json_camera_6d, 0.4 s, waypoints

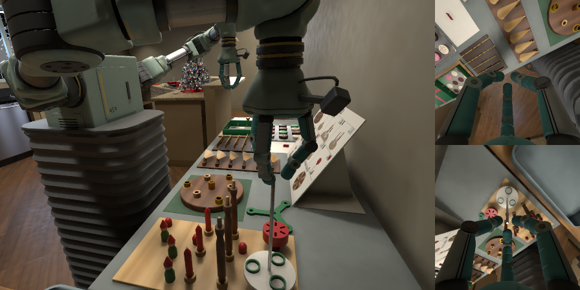R 87 39 345, 4 95 32, -100 2 8, 20, tips 0 -18 147, 15 9 147, -15 9 147. L 50 -249 944, 4 94 33, -25 33 -91, 14, tips 0 15 147, 13 -8 147, -13 -8 147. Base. Camera 401, -4 -94 -33
{"right": {"position": [0.087, 0.039, 0.345], "rotation": [-0.066, 0.326, -0.943, -0.997, 0.015, 0.075], "gripper": 0.020, "thumb": [0.000, -0.018, 0.147], "index": [0.015, 0.009, 0.147], "middle": [-0.015, 0.009, 0.147]}, "left": {"position": [0.050, -0.249, 0.944], "rotation": [0.968, 0.045, -0.247, -0.249, 0.326, -0.912], "gripper": 0.014, "thumb": [0.000, 0.015, 0.147], "index": [0.013, -0.008, 0.147], "middle": [-0.013, -0.008, 0.147]}, "base": [0.000, 0.000, 0.000]}

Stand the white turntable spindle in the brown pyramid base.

{"right": {"position": [0.089, 0.100, 0.366], "rotation": [-0.068, 0.336, -0.939, -0.997, 0.017, 0.079], "gripper": 0.020, "thumb": [0.000, -0.018, 0.147], "index": [0.015, 0.009, 0.147], "middle": [-0.015, 0.009, 0.147]}, "left": {"position": [0.050, -0.250, 0.943], "rotation": [0.970, 0.045, -0.239, -0.240, 0.330, -0.913], "gripper": 0.014, "thumb": [0.000, 0.015, 0.147], "index": [0.013, -0.008, 0.146], "middle": [-0.013, -0.008, 0.146]}, "base": [0.000, 0.000, 0.000]}
